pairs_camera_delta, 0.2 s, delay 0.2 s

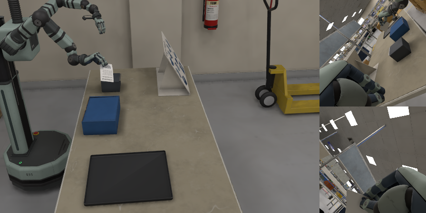R -305 -238 1917, 81 58 -4, 45 -67 -59, 0, tips 13 33 104, 17 43 105, 4 42 103, -10 37 101. L -418 -525 2426, 18 97 18, -44 -8 89, 0, tips 11 -34 104, 19 -40 105, 3 -41 105, -10 -42 102. Base. Camera 975, -1 -86 -50

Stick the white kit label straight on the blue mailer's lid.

R: position x=+0 y=+0 z=+0 thumb thumb_x=+1 thumb_y=+11 thumb_z=-4 index index_x=+0 index_y=-8 index_z=-3 middle middle_x=+0 middle_y=-2 middle_z=-1 ring ring_x=+0 ring_y=+1 ring_z=+0 | L: position x=+0 y=+0 z=-1 rotation rx=+0.1 ry=+0.0 rz=+0.0 thumb thumb_x=+1 thumb_y=-4 thumb_z=-1 index index_x=+0 index_y=-2 index_z=+0 middle middle_x=+0 middle_y=+0 middle_z=+0 ring ring_x=+0 ring_y=+0 ring_z=+0 | base forward=-9 left=-105 turn_left=+2.8
